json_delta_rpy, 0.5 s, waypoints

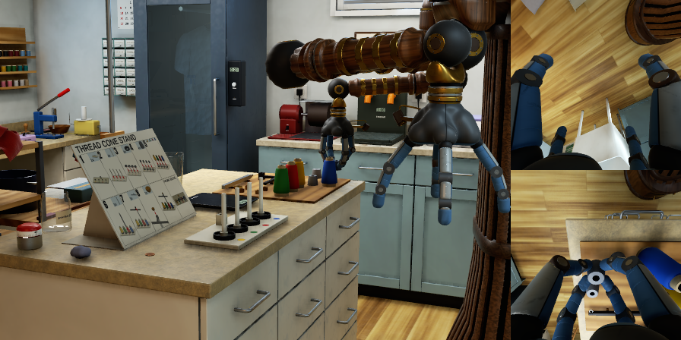R 434 -664 936, 0 0 -100, 84 54 0, 28, tips 0 -23 179, 23 0 178, 0 25 178, -25 0 178. L 150 746 1099, 0 0 -100, 0 -100 0, 195, tips 0 110 179, 110 0 179, 0 -110 179, -110 0 179. Base. Camera 248 2052 1376, 18 -97 -17, -98 -18 0

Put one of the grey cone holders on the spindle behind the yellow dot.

{"right": {"position": {"x": 17.0, "y": 59.5, "z": 80.6}, "rotation": {"roll": 0.1, "pitch": 0.2, "yaw": 0.0}, "grip": 0.07, "thumb": {"thumb_x": 0.0, "thumb_y": 11.5, "thumb_z": -6.0}, "index": {"index_x": -17.5, "index_y": 0.0, "index_z": -9.0}, "middle": {"middle_x": 0.0, "middle_y": -16.6, "middle_z": -8.8}, "ring": {"ring_x": 17.2, "ring_y": 0.0, "ring_z": -9.3}}, "left": {"position": {"x": 0.0, "y": 0.4, "z": -0.2}}, "base": {"forward": -0.1, "left": 0.0, "turn_left": 0.0}}
